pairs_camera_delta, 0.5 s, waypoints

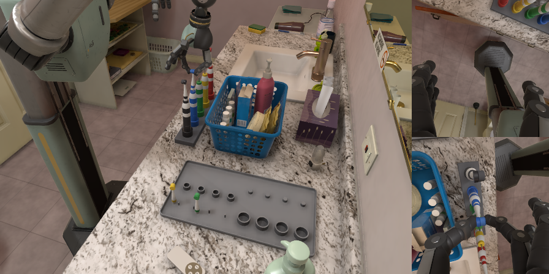R -41 -214 925, -16 73 66, -93 -34 16, 6, tips 0 -12 143, 23 78 145, 0 12 146, -23 78 145. L -169 -466 1061, 0 77 64, -6 64 -77, 126, tips 0 76 145, 23 -74 147, 0 -74 147, -23 -74 147. Base. Camera 670, 0 -77 -64

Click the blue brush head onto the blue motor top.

R: position x=-2 y=+11 z=+8 rotation rx=+0.0 ry=-0.1 rz=+0.0 grip=-6 thumb thumb_x=+0 thumb_y=+28 thumb_z=-16 index index_x=+0 index_y=+1 index_z=+0 middle middle_x=+0 middle_y=-43 middle_z=-32 ring ring_x=+0 ring_y=+0 ring_z=+0 | L: position x=+0 y=+0 z=+0 rotation rx=+0.1 ry=+0.0 rz=+0.0 | base forward=+0 left=+0 turn_left=+0.0
